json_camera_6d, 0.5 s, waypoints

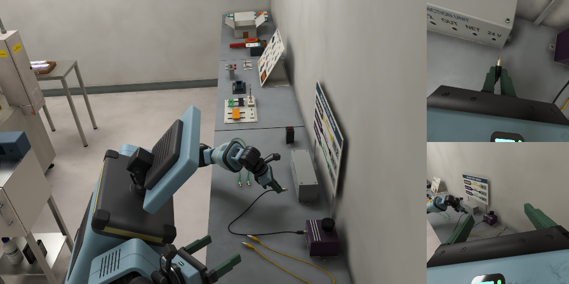R 17 262 909, 79 -35 50, 57 15 -81, 110. L 274 198 1584, 62 66 43, -3 57 -82, 13. Base. Camera 1163, -9 -82 -57
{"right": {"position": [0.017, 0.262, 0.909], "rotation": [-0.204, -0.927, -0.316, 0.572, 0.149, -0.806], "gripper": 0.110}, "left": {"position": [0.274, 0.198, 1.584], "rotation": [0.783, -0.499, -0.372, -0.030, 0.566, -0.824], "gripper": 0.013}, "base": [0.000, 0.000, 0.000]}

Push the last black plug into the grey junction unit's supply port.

{"right": {"position": [0.017, 0.262, 0.908], "rotation": [-0.203, -0.927, -0.316, 0.572, 0.150, -0.807], "gripper": 0.110}, "left": {"position": [0.309, 0.202, 1.613], "rotation": [0.779, -0.500, -0.379, -0.038, 0.565, -0.824], "gripper": 0.000}, "base": [0.000, 0.000, 0.000]}
